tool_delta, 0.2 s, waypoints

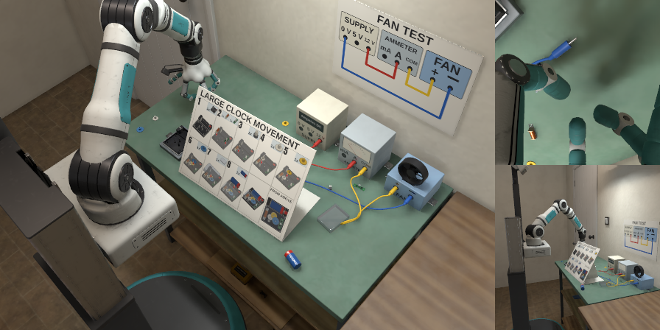R -238 1164 1248, 0 100 -1, 71 0 71, 33, tips 0 -25 133, 112 -37 129, 14 20 133, -15 20 133, -112 -37 129. Base. Camera 2051, -5 78 62, 100 6 0

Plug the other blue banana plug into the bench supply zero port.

R509478512500501500499t500500500i500500500m500500500r500500500l500500500 B500500500
